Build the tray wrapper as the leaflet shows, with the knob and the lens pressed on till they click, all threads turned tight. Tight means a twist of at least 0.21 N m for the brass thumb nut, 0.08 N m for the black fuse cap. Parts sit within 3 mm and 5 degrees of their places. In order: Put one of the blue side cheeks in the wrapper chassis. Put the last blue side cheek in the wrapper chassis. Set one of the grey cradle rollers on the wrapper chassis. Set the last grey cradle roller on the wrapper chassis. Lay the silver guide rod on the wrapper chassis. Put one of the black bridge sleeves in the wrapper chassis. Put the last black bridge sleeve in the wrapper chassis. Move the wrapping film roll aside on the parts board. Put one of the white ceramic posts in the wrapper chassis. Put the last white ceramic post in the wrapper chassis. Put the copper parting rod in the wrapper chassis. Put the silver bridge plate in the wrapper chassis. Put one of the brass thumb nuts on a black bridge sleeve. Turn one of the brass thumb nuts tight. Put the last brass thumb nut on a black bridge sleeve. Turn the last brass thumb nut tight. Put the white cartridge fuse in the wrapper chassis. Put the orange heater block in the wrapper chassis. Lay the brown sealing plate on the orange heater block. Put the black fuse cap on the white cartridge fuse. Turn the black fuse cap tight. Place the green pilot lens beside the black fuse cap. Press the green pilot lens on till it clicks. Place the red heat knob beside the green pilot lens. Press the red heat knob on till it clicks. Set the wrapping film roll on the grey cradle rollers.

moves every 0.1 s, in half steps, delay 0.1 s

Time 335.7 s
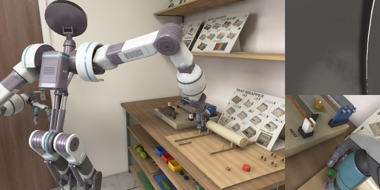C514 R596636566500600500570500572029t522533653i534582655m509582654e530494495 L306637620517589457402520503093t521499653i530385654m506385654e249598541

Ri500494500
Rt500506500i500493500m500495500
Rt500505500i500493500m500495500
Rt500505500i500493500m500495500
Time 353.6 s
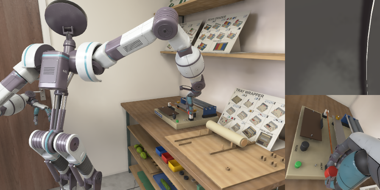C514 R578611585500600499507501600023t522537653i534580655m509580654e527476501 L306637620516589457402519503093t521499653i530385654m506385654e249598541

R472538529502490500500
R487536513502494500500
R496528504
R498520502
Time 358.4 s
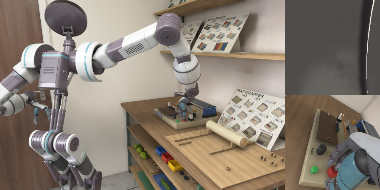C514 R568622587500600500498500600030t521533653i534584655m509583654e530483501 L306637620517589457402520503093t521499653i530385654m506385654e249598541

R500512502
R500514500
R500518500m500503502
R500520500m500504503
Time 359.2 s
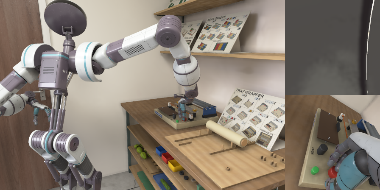C514 R568623588501600501498499600028t521533653i533584655m509579651e531485501 L306637620517589457402520503093t521499653i530385654m506385654e249598541

hold
R502512498m501511507
R502500498m501511507
R502494500m501512506
R500492502
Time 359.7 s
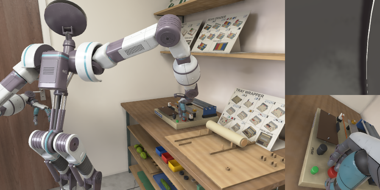C514 R568622588501600500498500600029t521533653i533584655m509581655e530484501 L306637620517589457402520503093t521499653i530385654m506385654e249598541

R500486502m500508502
R500474500
R506464496500502500500m499495497
R514460493500506500500m499492496
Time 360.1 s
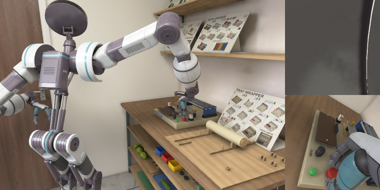C514 R568619588500600500498500600034t521533653i533584655m510592659e529480502 L307637620516589457402519503093t521499653i530385654m506385654e249598541

R531464488500514500500t500496500i500503500m500496497
R549472481500524500500t500493500i500506499m500503498
R566482471500532500500t500490500i500509499m500508499e490492491
R578490460500538500500t500489500i500511500m500510500
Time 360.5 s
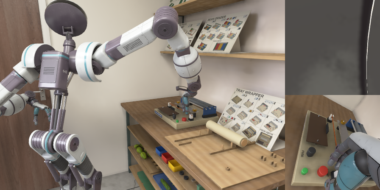C514 R574611585500600500509500600036t521530653i533586655m509587655e526475501 L306637620517589457402520503093t521499653i530385654m506385654e249598541

R585494450500542500500t500489500i500511500m500511500
R583496442500544500500t500489500i500511500m500511500
R579498438500544498500t500492500i500508500m500508500
R578500434500544498500
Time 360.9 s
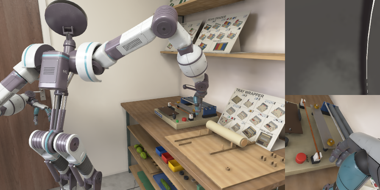C514 R592609575499600500539500592062t521517653i533600654m509600654e525474500 L306637620517589457402520503093t521499653i530385654m506385654e249598541

R572500430500544498500
R568502426498544498500
R562504421498544498500
R555506415498544500500
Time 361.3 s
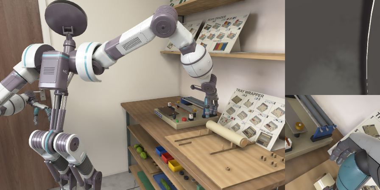C514 R608609560499600500567500575071t521512653i533604654m509604654e525473500 L306637620517589457402520503093t521499653i530385654m506385654e249598541

R543508412498544498500
R531510414498542498500
R518512423498536498500
R507514438498528498500
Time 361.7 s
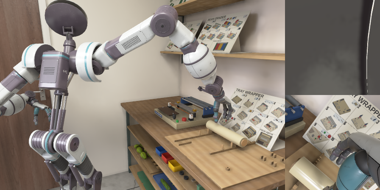C514 R618610541499600500587500549071t521512653i533604654m509604654e525473500 L306637620517589457402520503093t521499653i530385654m506385654e249598541

R500514458498520500500
R497512476498512500500
R498508492
R498504498
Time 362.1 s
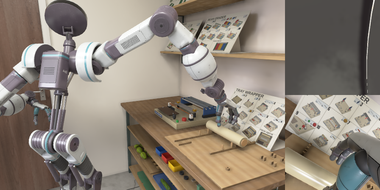C514 R619613531500600500594500535071t521512653i533604654m509604654e524473499 L306637620517589457402520503093t521499653i530385654m506385654e249598541

R498502500500500500500
R500500500
R500500500
R500506500
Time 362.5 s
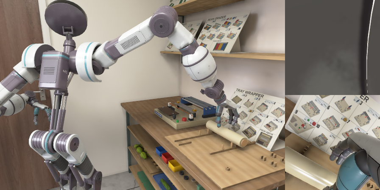C514 R619613531500600500594500534071t521512653i533604654m509604654e524474498 L306637620517589457402520503093t521499653i530385654m506385654e249598541

R500512500
R500522500
R500534500
R500540500
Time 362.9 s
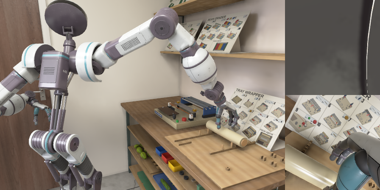C514 R618617531500600500594500534071t521512653i533604654m509604654e525476498 L306637620517589457402520503093t521499653i530385654m506385654e249598541

R502540500
R502534500
R500528500
R498516500
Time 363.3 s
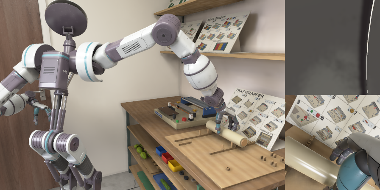C514 R619625531500600500594500534071t521512653i533604654m509604654e527483496 L306637620517589457402520503093t521499653i530385654m506385654e249598541

R498506500
hold
Rt500503500
Rt500506500i500496500m500496500
Rt500507500i500495500m500495500
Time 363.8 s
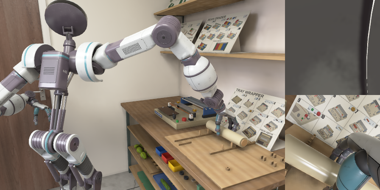C514 R619627531500600500594500534071t521513653i533604654m509604654e527485495 L306637620517589457402520503093t521499653i530385654m506385654e249598541

Ri500495500m500495500
Rt500504500i500495500m500495500
Rt500503500i500495500m500495500
Rt500503500i500495500m500495500
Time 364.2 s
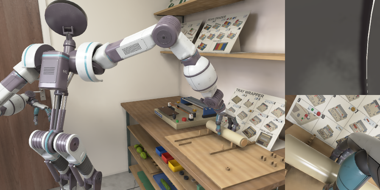C514 R619627531500600500594500534059t521519653i533598655m509598655e527485495 L306637620516589457402519503093t521499653i530385654m506385654e249598541

Rt500498500i500495500m500499500
Rt501504500i500498500m500498500
Rt501514498i500495499m500494498
Rt502524496i499491498m500490497
Ri499490498m499489497
Rt502524495i499487498m499487497
hold
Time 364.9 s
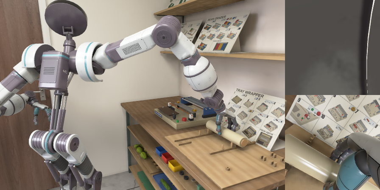C514 R619627531500600500594500534052t521522653i533594654m509594654e527485495 L306637620516589457402519503093t521499653i530385654m506385654e249598541

hold
R500494500m500488497
R500486500
R500474500
R500462500
R498450504500500498500
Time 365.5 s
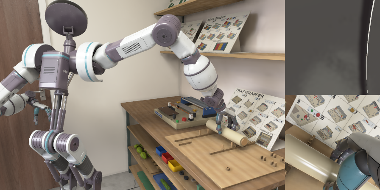C514 R619624531500600500594500534052t521522653i534594654m509594654e527483495 L307637620516589457402519503093t521499653i530385654m506385654e249598541

R497442514502500496500
R494442530504500492500
R491444548505500488500e477474487
R490444570507500482500
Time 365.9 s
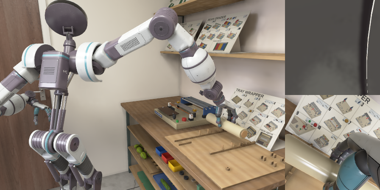C514 R618614534503600501594497534052t521522653i534594654m509594654e523476495 L307637620516589457402519503093t521499653i530385654m506385654e249598541

R489444586507500478500
R487444595509500476500
R487448601509500476500
R488456606507500480500
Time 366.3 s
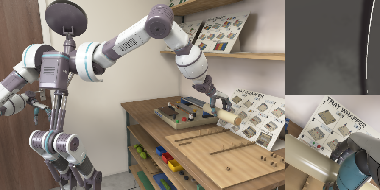C514 R617602552518598506592481533052t521522653i534594654m509594654e518475488 L306637620516589457402519503093t521499653i530385654m506385654e249598541

R490466610505500486500e521518515
R490478614504500492500e532514532
R490486616502498494500e540518542
R490492616e545522551
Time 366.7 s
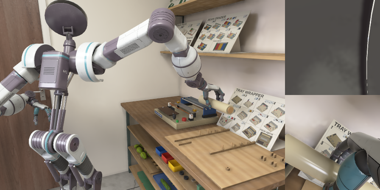C514 R615594576529595510590469532052t521522653i534594654m509594654e522479490 L307637620516589457402519503093t521499653i530385654m506385654e249598541

R492494616e547532555
R492498616e545538553
R492500616e545548553
R492498616502500500500e545558555
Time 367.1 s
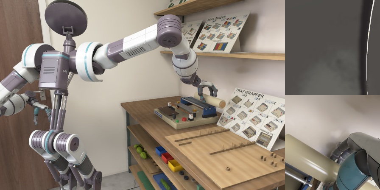C514 R614594601530595510589468533052t522522653i534594654m509594654e532486502 L306637620516589457402519503093t521499653i530385654m506385654e249598541

R492500616500500502500
R494502612498500508500
R496502608495500516500
R501504598493500524500
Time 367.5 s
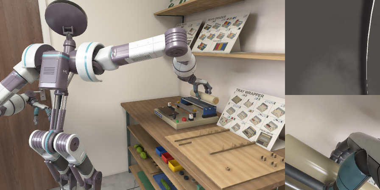C514 R612595626527596509590472533052t522522653i534594654m509594654e541499514 L307637620516589457402519503093t521499653i530385654m506385654e249598541

R501508586491500528500
R502510566491500528500
R502510546493500522500
R501508526495500514500
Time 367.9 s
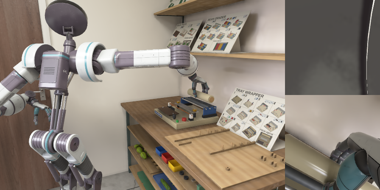C514 R612598645507600502594493534052t522522653i534594654m509594654e548518527 L307637620516589457402519503093t521499653i530385654m506385654e249598541

R497506514498500506500
hold
hold
hold
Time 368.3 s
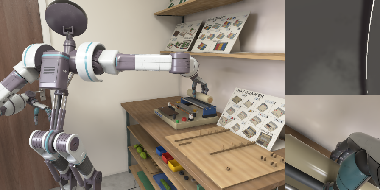C514 R611600649500600499594500534052t522522653i534594654m509594654e549525532 L307637620516589457402519503093t521499653i530385654m506385654e249598541

hold
R500498500
R500502500
R502506500
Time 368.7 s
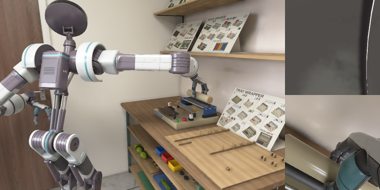C514 R611600649500600499594500534052t522522653i534594654m509594654e549525532 L307637620516589457402519503093t521499653i530385654m506385654e249598541

R500506498
R500506498
R500504500
R498506500
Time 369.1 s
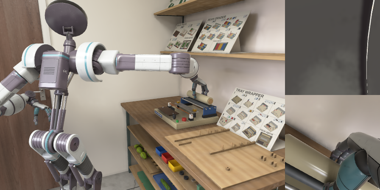C514 R612602649500600499594500534052t522522653i534594654m509594654e549525532 L307637620516589457402519503093t521499653i530385654m506385654e249598541

R498506500
R500506500
R500504500
R498506500
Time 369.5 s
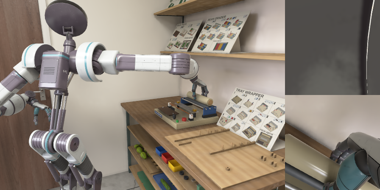C514 R612605649500600499594500534052t522522653i534594654m509594654e549526532 L307637620516589457402519503093t521499653i530385654m506385654e249598541

hold
R500496500
hold
hold
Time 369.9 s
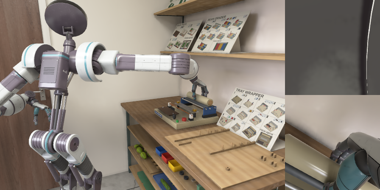C514 R612605649500600499594500534052t522522653i534594654m509594654e549526533 L306637620516589457402519503093t521499653i530385654m506385654e249598541

hold
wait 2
R500500500t501522496i499490499m499490498
Rt500510499i500495500m500495499
Rt500499500i500501500m501500500
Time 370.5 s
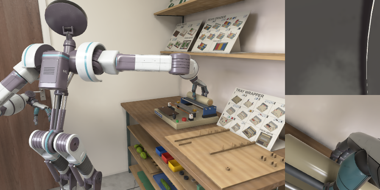C514 R612605649500600500594500534052t521522653i534594654m509594654e549526533 L306637620516589457402519503093t521499653i530385654m506385654e249598541

Rm500501500
hold
Rt500500499i500501500m500501500
Rt500499500i500502500m500502500
Rt500495500i500506500m500505500
Ri500504500m500504500
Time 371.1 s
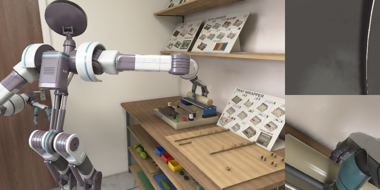C514 R612605649500600500594500534058t521519653i534597654m509597655e549526533 L306637620516589457402519503093t521499653i530385654m506385654e249598541

Rt500497500
hold
R498494500t500501500
R498488500
R500478500
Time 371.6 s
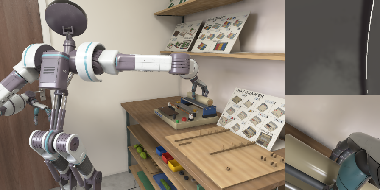C514 R612605649500600500594500534065t521515653i534600654m509600655e549526532 L306637620516589457402519503093t521499653i530385654m506385654e249598541

R500470500
R492462496
R478458491
R457456484
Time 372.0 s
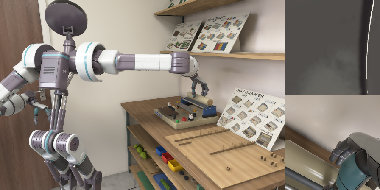C514 R611598648500600500594500534064t521516653i534600654m509600655e549524531 L306637620516589457402519503093t521499653i530385654m506385654e249598541

R439458477
R422464470
R408468465
R410472465
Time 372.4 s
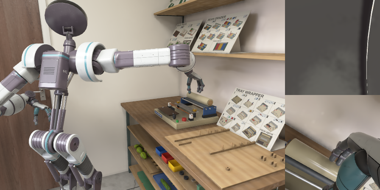C514 R599589644501600500594499533064t521516653i534600654m509600655e547513524 L306637620516589457402519503093t521499653i530385654m506385654e249598541

R422476468
R441484477
R463490486
R480496493
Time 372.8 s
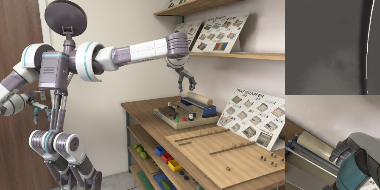C514 R582584637501600500594499533064t521516653i534600654m509600655e542501516 L306637620517589457402520503093t521499653i530385654m506385654e249598541

hold
hold
R500500500
hold
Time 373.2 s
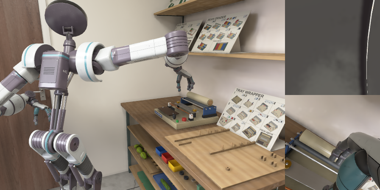C514 R579584636501600500594500533064t521516653i534600654m509600655e542499515 L306637620516589457402519503093t521499653i530385654m506385654e249598541

hold
hold
hold
hold
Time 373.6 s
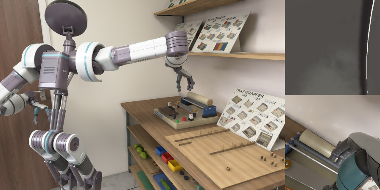C514 R579584636500600500594500533064t521516653i534600654m509600655e542499515 L306637620516589457402520503093t521499653i530385654m506385654e249598541

hold
hold
hold
hold
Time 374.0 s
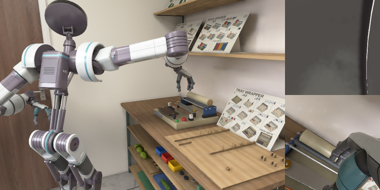C514 R579584636500600500594500533064t521516653i534600654m509600655e542499515 L306637620516589457402519503093t521499653i530385654m506385654e249598541

done
